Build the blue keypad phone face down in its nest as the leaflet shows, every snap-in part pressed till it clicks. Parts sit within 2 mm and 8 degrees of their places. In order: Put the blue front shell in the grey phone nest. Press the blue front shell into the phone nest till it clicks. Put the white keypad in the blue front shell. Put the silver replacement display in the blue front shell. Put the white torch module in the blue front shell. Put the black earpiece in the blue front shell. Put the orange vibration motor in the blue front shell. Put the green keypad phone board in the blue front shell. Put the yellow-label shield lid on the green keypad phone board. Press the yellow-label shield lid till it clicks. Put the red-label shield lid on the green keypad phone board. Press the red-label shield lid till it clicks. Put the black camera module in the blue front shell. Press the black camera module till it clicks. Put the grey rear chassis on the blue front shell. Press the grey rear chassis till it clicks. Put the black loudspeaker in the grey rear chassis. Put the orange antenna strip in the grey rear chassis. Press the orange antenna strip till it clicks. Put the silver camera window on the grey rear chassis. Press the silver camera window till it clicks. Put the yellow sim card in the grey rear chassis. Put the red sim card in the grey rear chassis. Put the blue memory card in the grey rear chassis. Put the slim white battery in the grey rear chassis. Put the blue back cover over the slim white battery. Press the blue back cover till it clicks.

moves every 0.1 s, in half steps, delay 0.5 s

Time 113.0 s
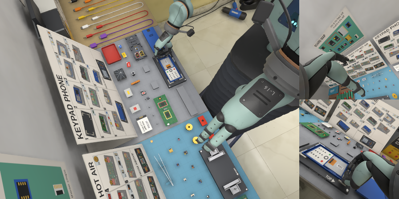C570 R509696373513595472409500459003t515526591i515548592m506537559e532611454 L525584273500600500572500570080t513510603i518411604m503410605e609541256

R503500500t500502499
R503500500t500501500i500499500
Rt500499500i500501500
Rt500498500i500502500
Rt500497500i500503500
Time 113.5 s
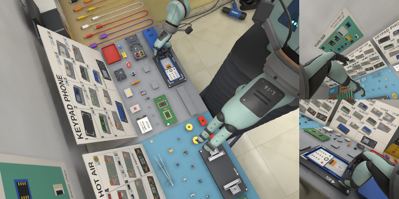C570 R508696373517591463410499456003t515526591i515548592m506537559e535611456 L525584274500600500572500570080t513510603i518411604m503410605e609541256

Rt500497500i499506500m500500501
Rt500499500m500500502
Rt500501500
Rt500501500m500500502
R499492504
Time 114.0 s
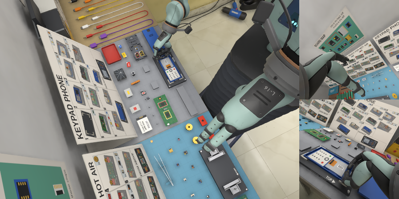C570 R508697372517591462410499456004t515526591i515549592m506537559e536612456 L525584273500600500572500570080t513510603i518411604m503410605e609541256

R498486509
R498486511
R496490513
R498494509
hold
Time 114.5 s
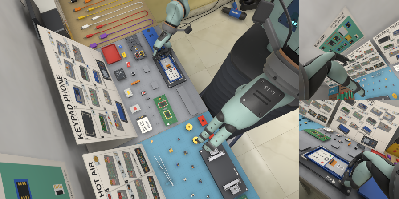C570 R508697372517591462410499456009t515524591i514555592m506536561e536612456 L525584274500600500572500570080t513510603i518411604m503410605e609541256

hold
hold
R501490487501492501500t500501500i500498499
R499484475504486501500t500501499m500500499
R497486462506480503500m499500500
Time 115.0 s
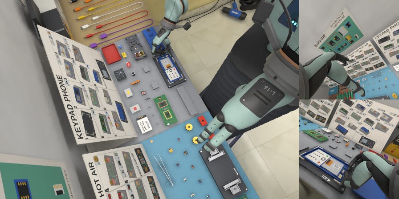C570 R507695375518591462410499456008t515524591i514555592m506536562e536609457 L525584274500600500572500570080t513510603i518411604m503410605e609541256

R496490448504472504500m500500499
R494494432506464505500i500499500m500500498
R490496418509456505500t500501500
R489494409509450508500
R488492403508446510500t500500501m500500502
R490494399508444510500t500501500i500499500m500500501
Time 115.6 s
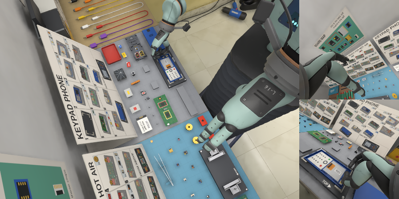C570 R506693370520592466415499448007t515525590i515553591m505536562e529606453 L525584274500600500572500570080t513510603i518411604m503410605e609541256

R491494397506444511500m500501500
R492492398505444513500m500500501
R492492398505446513500t500500501i500501500
R490494399503446514500i500501500
R488494400501444517500e495436309
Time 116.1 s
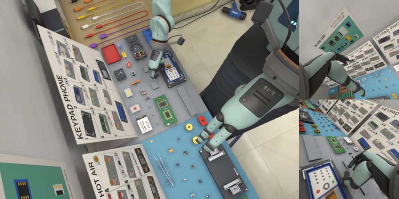C570 R503693348524595482444499417006t515526590i515552591m505536560e507605432 L525584273500600500572500570080t513510603i518411604m503410605e609541256

R487492402501444517500
R490492404499446516500
R491494403498446514500e542510376
R494496405496448513500e541534407
R493500418495454512500e536550433
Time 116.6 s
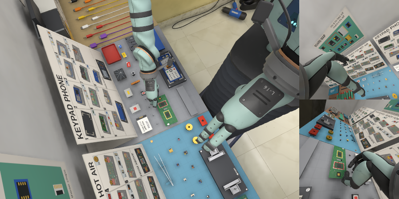C570 R500693320519598498494499400005t515526591i515553591m505536562e491593389 L525584274500600500572500570080t513510603i518411604m503410605e610541256

R494506432495462509500e533562452
R498516455496474507500e527562470
R499522477497488506500e518554486
R501514493499496501500
hold
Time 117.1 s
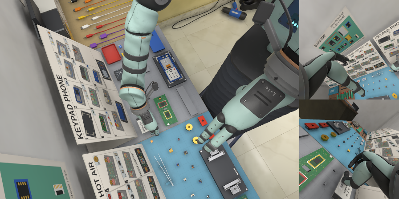C570 R495692293505600502545499411005t515526591i515553591m505536562e499591351 L525584273500600500572500570080t513510603i518411604m503410605e610541256

hold
hold
hold
hold
R506506503
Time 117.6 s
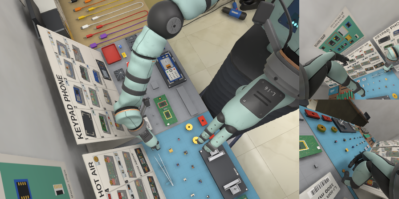C570 R494697282501600501564500423005t515526591i515553591m505536562e505604344 L525584273500600500572500570080t513510603i518411604m503410605e610541256

R510514504
R510512504e500518506
R506506503e500516508
R501502501e502514504
R501500501e504512501
hold
